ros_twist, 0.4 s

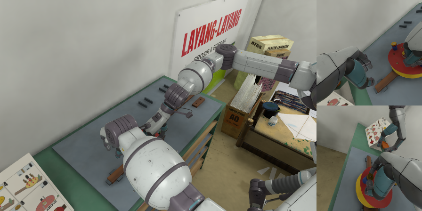R 720 220 949, 0 0 -100, 56 83 0, 9, tips 23 36 133, 27 77 136, 9 55 87. L 833 373 1002, -1 0 -100, -89 45 1, 34, tips 21 -31 153, 34 -85 154, 9 -86 154. Base. Camera 499 808 1677, 27 -73 -63, -92 -39 7

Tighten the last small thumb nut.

right_twist: {linear: {x: 0.000, y: 0.000, z: 0.000}, angular: {x: 0.00, y: 0.00, z: 0.00}}
right_gripper: {position: 0.010}
right_thumb: {thumb_x: -0.034, thumb_y: 0.005, thumb_z: 0.000}
right_index: {index_x: 0.032, index_y: -0.007, index_z: 0.000}
right_middle: {middle_x: 0.000, middle_y: 0.000, middle_z: 0.000}
left_twist: {linear: {x: 0.000, y: 0.000, z: 0.000}, angular: {x: 0.00, y: 0.00, z: 0.00}}
left_gripper: {position: 0.034}
left_thumb: {thumb_x: 0.000, thumb_y: 0.000, thumb_z: 0.000}
left_index: {index_x: 0.000, index_y: 0.000, index_z: 0.000}
left_middle: {middle_x: 0.000, middle_y: 0.000, middle_z: 0.000}
cmd_vel: {linear: {x: 0.000, y: 0.000}, angular: {z: 0.000}}
